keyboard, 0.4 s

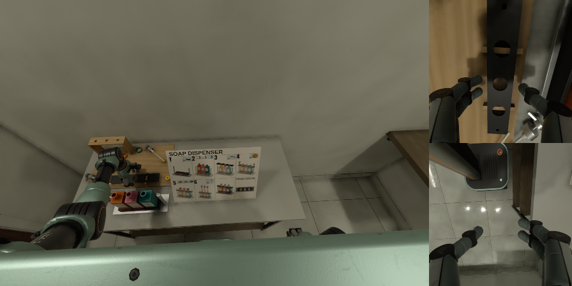R 299 727 21, 0 100 0, -5 0 100, 59, tips 0 -39 145, 12 38 146, -12 38 146. L -434 843 349, 0 100 2, 5 2 -100, 61, tips 0 40 145, 12 -39 146, -12 -39 147. Base. Camera 1685, 0 83 56, 100 0 0

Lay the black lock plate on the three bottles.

L> d1 f8
